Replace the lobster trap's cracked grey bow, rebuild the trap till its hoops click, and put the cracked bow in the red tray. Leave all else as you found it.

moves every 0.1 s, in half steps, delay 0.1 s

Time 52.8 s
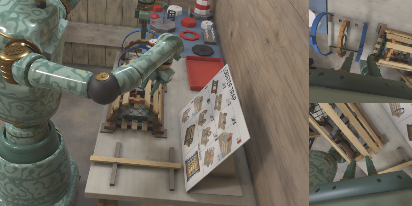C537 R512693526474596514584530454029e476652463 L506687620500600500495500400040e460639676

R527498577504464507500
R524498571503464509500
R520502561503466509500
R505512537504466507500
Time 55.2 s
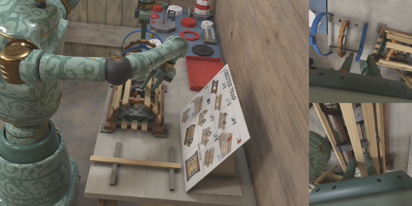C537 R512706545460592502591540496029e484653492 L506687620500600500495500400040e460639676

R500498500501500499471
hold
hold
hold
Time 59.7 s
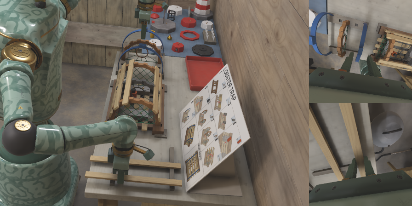C537 R493734451500600500495500400021e428665422 L506687620500600500495500400040e460638676

R497516500
hold
hold
hold
R500500500500500500511
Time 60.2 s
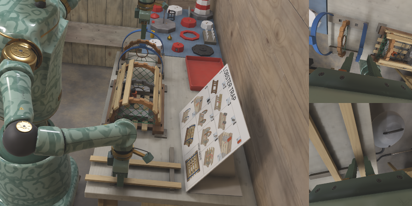C537 R493736451500600500495500400021e428666422 L506687620500600500495500400040e460638676

hold
hold
hold
R499486501
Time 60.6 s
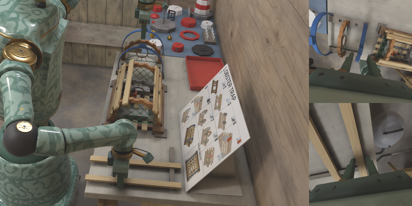C537 R493737451500600500495500400032e428666422 L506687620500600500495500400040e460638676

R499464501500498500500
R500438506499492499500
R500416514494482500500
R498404521493474501500
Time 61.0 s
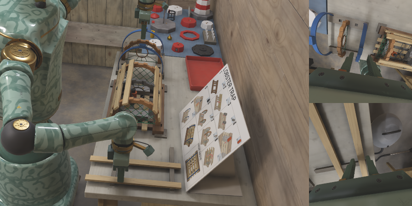C537 R493728452501600499499499400032e427664421 L506687620500600500495500400040e460638676

R500396525493468501500
R499396531492464500500
R499404540490464498500
R495420552490464498500
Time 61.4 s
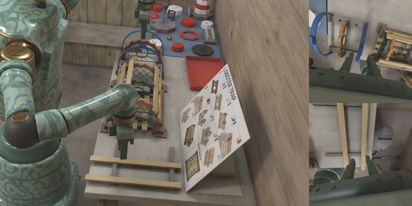C537 R493707457503600493522493403032e430659422 L506687620500600500495500400040e460638676

R494436566490464498500
R496456579492464497500
R494476592492462497500
R492488599493462496497
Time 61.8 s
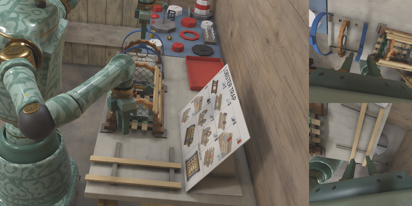C537 R492695472507599487546485412032e438654425 L506687620500600500495500400040e460638676

R491494603493464496500e568482542
R492496605494464494500
R492496607494464494500
R492496607496464493500
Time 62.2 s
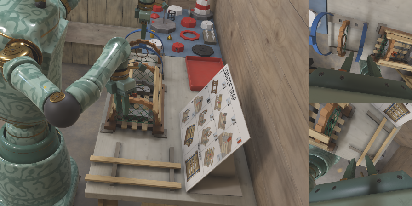C537 R490694493515598484567478429029e452650434 L506687620500600500495500400040e460638675

R492496607496464493500
R494496609496464493500
R494496609495462491500
R494496609497462491500
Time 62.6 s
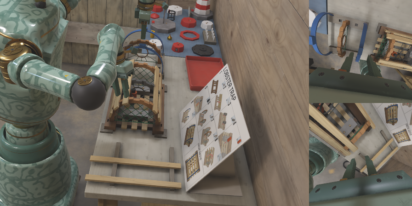C537 R489693515524596485582472449029e467647450 L506687620500600500495500400040e460638675

R494496609499464490500
R494498606499464490500
R494500600499464490500
R500506578500464492500e520504558
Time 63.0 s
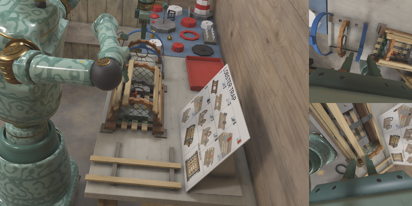C537 R488693537534594490590465473029e478643469 L506687620500600500495500400040e460638675

R508516543500464492500e509518521
R514526514502472493500
R516530502501482496500
R511524500
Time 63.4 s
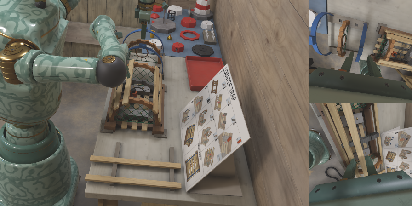C537 R489697546540592497591460494029e480645476 L506687620500600500495500400040e460638676

hold
R500500500501500499500
hold
hold
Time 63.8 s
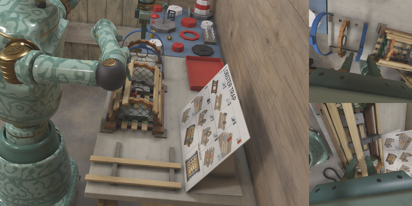C537 R490699546541591499591459496029e480648475 L506687620500600500495500400040e460639676

R510524499
R518546499499500499500
R516542499
R508520500
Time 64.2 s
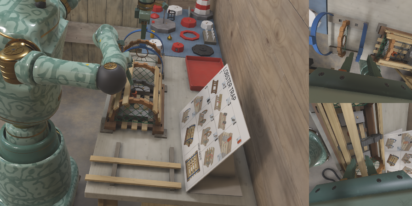C537 R493705546541591498591459496029e481650475 L506687620500600500495500400040e460639676

hold
R500500500
R500498500501500499471
hold
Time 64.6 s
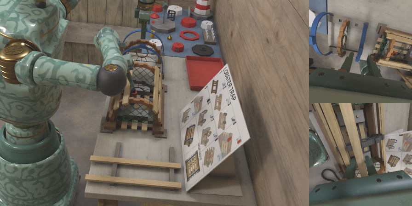C537 R494706546541591498591459496029e481652475 L506687620500600500495500400040e460639676

hold
hold
R497498500
R494486500
R490470501
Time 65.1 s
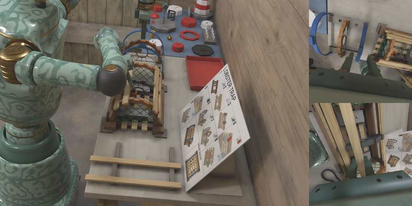C537 R494706546542591499591458496021e481652475 L506687620500600500495500400040e460639676

R490450501
R494438500
R499438499
R499452499
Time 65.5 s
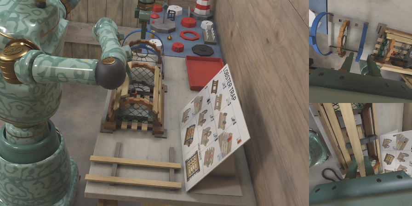C537 R492695546542591499591458496021e480646475 L506687620500600500495500400040e460639676

R499472499
hold
hold
hold
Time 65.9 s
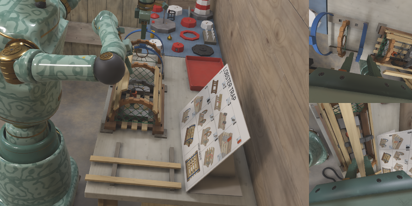C537 R492691546542591499591458496021e479642475 L506687620500600500495500400040e460639676

R500500486500510503500
R501502472500520506500
R501504458500530508500
R500504450501534510500
